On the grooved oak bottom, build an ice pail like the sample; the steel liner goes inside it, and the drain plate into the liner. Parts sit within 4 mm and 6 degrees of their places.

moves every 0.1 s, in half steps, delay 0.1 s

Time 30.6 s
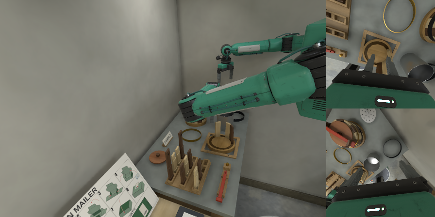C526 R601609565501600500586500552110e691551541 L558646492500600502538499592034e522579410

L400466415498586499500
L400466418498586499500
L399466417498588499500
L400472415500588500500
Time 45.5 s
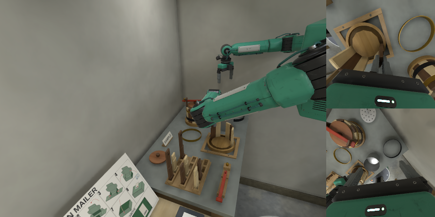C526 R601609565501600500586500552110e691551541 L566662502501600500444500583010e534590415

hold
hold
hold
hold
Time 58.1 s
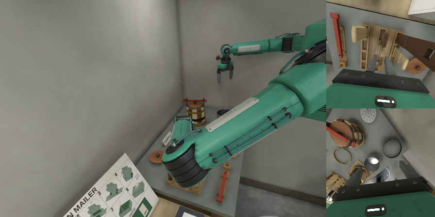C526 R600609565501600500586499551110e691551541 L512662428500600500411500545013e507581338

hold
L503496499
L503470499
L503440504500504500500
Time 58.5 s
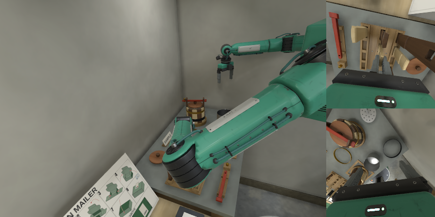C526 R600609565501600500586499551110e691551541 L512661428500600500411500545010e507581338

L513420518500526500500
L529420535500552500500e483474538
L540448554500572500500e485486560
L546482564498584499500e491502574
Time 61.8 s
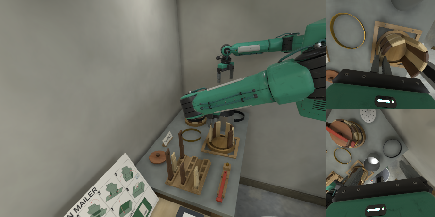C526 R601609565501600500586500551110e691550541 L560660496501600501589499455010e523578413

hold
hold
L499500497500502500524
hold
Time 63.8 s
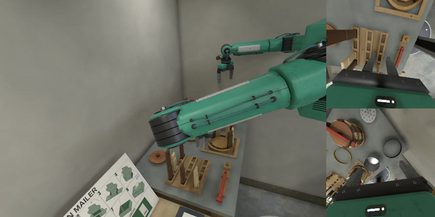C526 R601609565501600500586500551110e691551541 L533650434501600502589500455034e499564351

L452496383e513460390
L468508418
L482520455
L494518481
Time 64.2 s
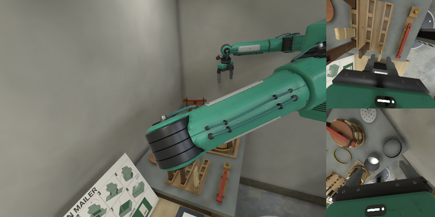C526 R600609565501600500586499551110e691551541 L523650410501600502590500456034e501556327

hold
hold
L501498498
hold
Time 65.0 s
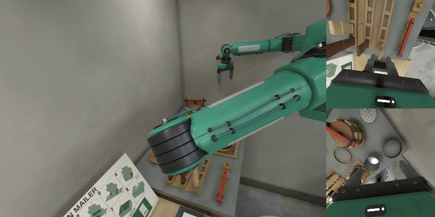C526 R600609565501600500586499551110e691551541 L521654407501600501590500456034e502557325

L501538498500500500466
L501522498
hold
hold
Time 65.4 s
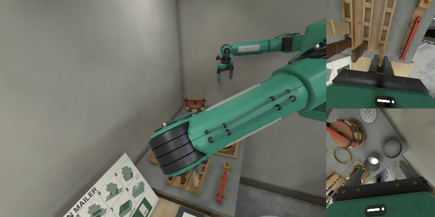C526 R600609565501600500586499552110e691551541 L521662407500600500590500456010e502561328

L503494499
L503470499
L504440502500502500500
L516416517500508500500e493470501
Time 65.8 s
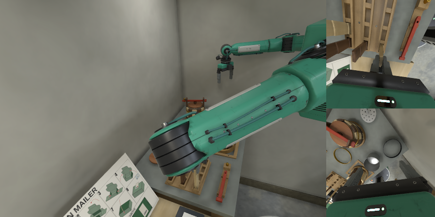C526 R600609565501600500586499551110e691551541 L521660407500600501590500456010e502560327

L535412538500518500500e486474527
L559446566500532500500e481498573
L577486591500544500500
L585508602499548502500
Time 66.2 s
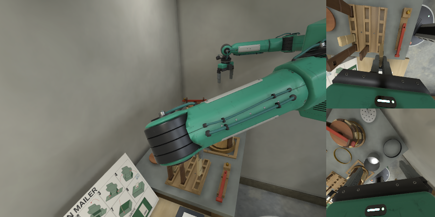C526 R601609565501600500586499551110e691551541 L528644416500600501582500443010e499556333

L587514603500548500500
L587514598501548498500
L588512596501548498500e520524641
L587514598502548501500e531520642
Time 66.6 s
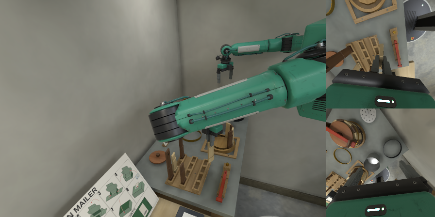C526 R600609565501600500586499552110e691551541 L547647439501600500556500417010e499564363

L584514599502548501500e542520634
L583516596501548498500e551520625
L580518590501544498500
L554524561503530499500
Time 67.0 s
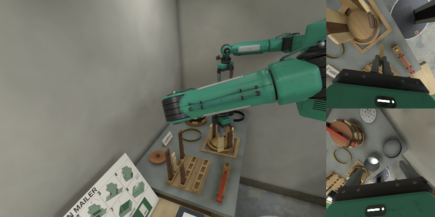C526 R601609565501600500586499551110e691550541 L566651461501600500522500402010e508568393

L526528529502516501500
L508518506
L501504498
L499500497
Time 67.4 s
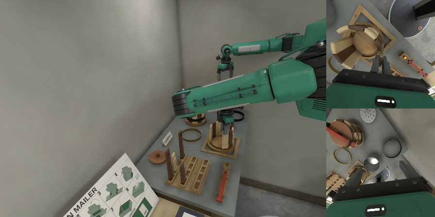C526 R601609565500600500586500551110e691550541 L575656470500600500506500400010e515572404

hold
hold
hold
hold
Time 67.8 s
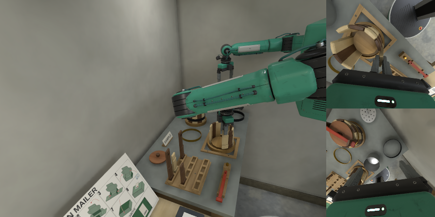C526 R601609565501600500586500552110e691550541 L575656471500600500506500400010e515572404

hold
L498498495
L496498494
L498498495
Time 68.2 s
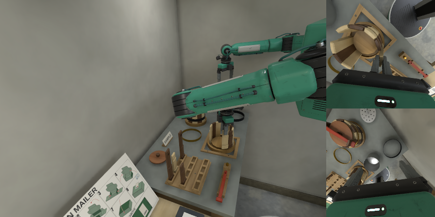C526 R601609565501600500586500551110e691550541 L574656470500600500506500400010e515572404

hold
hold
L505500503
L510502507
L506506505
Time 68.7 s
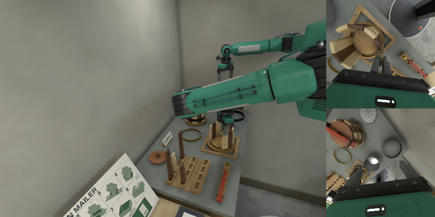C526 R601609565501600500586500551110e691550541 L575656471500600500506500400010e515572405

L502512501
L500516496
L500518496
L500516496
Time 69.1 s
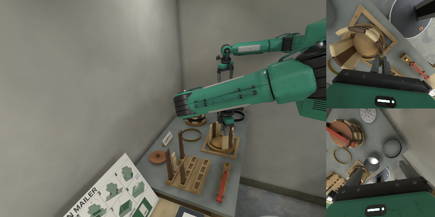C526 R601609565501600500586500551110e691550541 L576659472500600500506500400010e516574405

L500512496
L500506496
hold
hold
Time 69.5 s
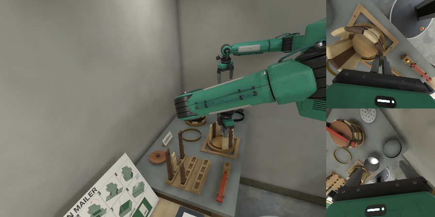C526 R601609565500600500586500552110e691550541 L576662472500600501506501400010e517575405

L500500496500500500524
hold
hold
hold
L499482497
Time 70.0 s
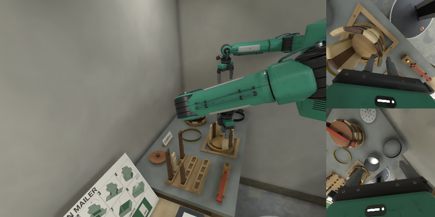C526 R601609565501600500586500551110e691551541 L576662471500600501506501400034e517575405

L497454496
L479438480500490500500
L448436453498476499500
L418450431500466500500
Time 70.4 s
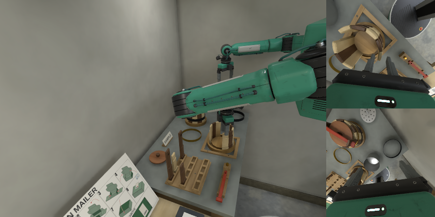C526 R601609565500600500586500552110e691550541 L574654470500600501509501400034e514571403

L405478418500460500500
L397496412500456500500
L396502413500456500500
L398502414500454500500e472476383
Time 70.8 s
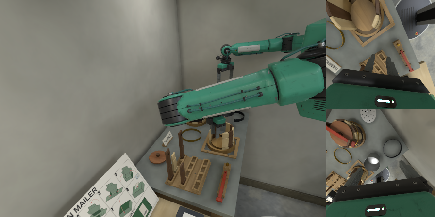C526 R600609565501600500586499552110e691551541 L553648453500600501538501408034e502565380

L399502412500454500500
L397500412500456500500
L397500412498456499500
L398502414498456499500
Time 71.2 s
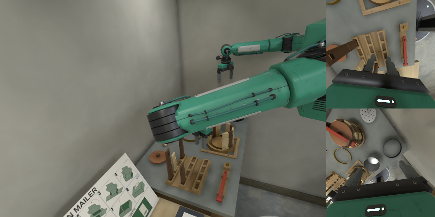C526 R601609565501600500586500551110e691551541 L530648435500600501568501426034e498560352

L399500417499456502500
L418508431499464502500
L452520458500478500500e505490469
L480522483500490500500e501500494
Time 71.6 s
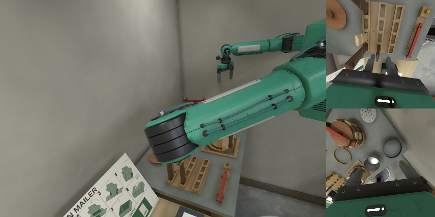C526 R600609565501600500586499551110e691551541 L508649417501600500587500451034e500556332

L494510495e500504504
hold
hold
hold
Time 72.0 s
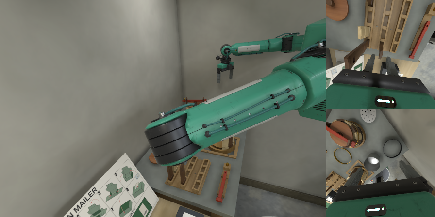C526 R600609565501600500586499551110e691551541 L505652415501600500589499455034e500556330

hold
hold
hold
hold
L504500502
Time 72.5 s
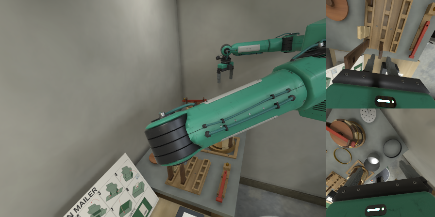C526 R600609565501600500586499551110e691551541 L505652415501600500589500455034e500556331

hold
hold
L503498499
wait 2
L501514498
L501534498
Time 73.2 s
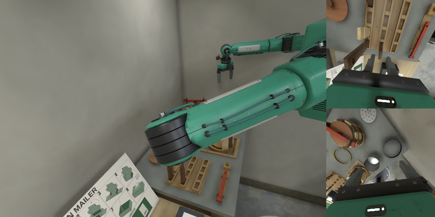C526 R600609565501600500586499552110e691551541 L506653415501600500589500455034e500556331

L503544499
L502540501502500501466
L501526498
hold
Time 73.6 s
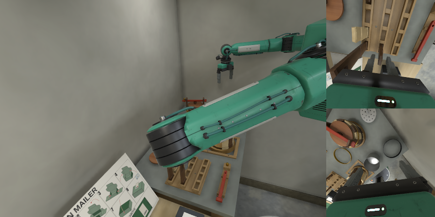C526 R600609565501600500586499551110e691551541 L506661415501600501589500455031e500560334

hold
L503498499
L503476499
L502448501
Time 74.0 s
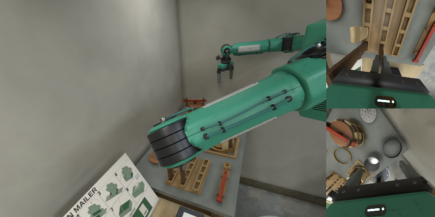C526 R600609565501600500586499551110e691551541 L506662415500600501589500455010e500561334

L510418512500510500500
L521400524500528500500
L539428547500552500500e486478540
L554472570498576499500e482496579
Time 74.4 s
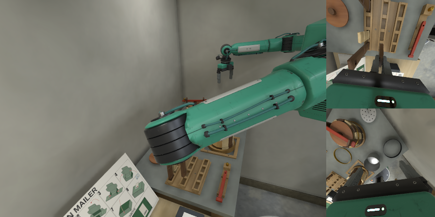C526 R600609565501600500586499551110e691551541 L508646418500600501584501446010e500555331

L561498583499588502500e487512601
L562508585500590500500e492514604
L562512581500588500500e498514605
L563512579502588501500e505514606
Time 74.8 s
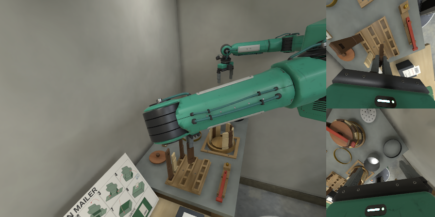C526 R600609565501600500586499551110e691551541 L520644435500600500536500407010e497556351

L565510580502590501500e511512607
L562510581500590500500e516510605
L561512583500590500500e522508606
L561512583501588498500e528506604
